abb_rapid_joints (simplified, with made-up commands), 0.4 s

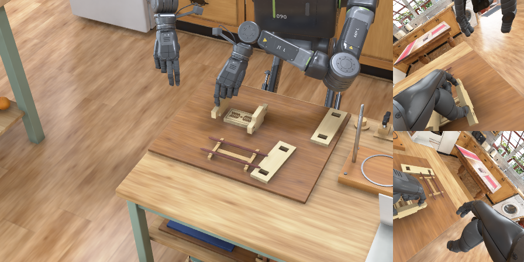R joints 128 70 -104 113 88 -64 25, 508 -293 184, 0 0 -100, 94 34 0, 70, tips 15 4 125, 24 89 126, 7 89 125, -10 40 66, -21 39 60. L joints 82 0 -73 100 37 -95 81, 467 -152 89, -1 -16 -99, -99 17 -2, 36, tips 15 -12 124, 15 -81 125, 6 -44 66, -10 -42 58, -21 -41 53. Torso joints 171. Base. Camera 1876 313 1251, -70 -28 -66, -32 95 -6
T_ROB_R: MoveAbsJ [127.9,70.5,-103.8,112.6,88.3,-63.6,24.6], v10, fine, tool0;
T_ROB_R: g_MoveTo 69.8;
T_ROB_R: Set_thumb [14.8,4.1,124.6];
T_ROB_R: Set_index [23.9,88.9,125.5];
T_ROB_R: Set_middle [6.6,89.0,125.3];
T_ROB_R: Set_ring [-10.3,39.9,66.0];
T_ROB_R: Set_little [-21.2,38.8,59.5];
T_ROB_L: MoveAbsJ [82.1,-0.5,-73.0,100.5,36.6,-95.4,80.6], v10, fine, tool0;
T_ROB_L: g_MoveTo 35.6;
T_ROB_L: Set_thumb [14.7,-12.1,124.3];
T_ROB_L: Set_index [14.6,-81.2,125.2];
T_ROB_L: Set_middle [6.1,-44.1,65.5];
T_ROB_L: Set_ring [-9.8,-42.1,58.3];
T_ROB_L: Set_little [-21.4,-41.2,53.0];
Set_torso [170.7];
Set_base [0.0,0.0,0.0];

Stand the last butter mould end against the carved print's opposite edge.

T_ROB_R: g_MoveTo 69.6;
T_ROB_R: Set_thumb [15.0,3.7,124.6];
T_ROB_R: Set_index [24.0,89.4,125.6];
T_ROB_R: Set_middle [6.7,88.8,125.3];
T_ROB_R: Set_ring [-10.4,39.8,65.8];
T_ROB_R: Set_little [-21.5,38.7,59.6];
T_ROB_L: MoveAbsJ [81.7,-0.2,-73.6,99.8,36.7,-94.9,79.5], v20, fine, tool0;
T_ROB_L: g_MoveTo 20.8;
T_ROB_L: Set_thumb [15.6,-18.1,124.3];
T_ROB_L: Set_index [15.6,-75.2,125.2];
T_ROB_L: Set_middle [6.1,-43.9,65.8];
T_ROB_L: Set_ring [-9.7,-42.0,58.4];
T_ROB_L: Set_little [-21.7,-41.4,52.4];
Set_base [0.0,-0.1,0.0];
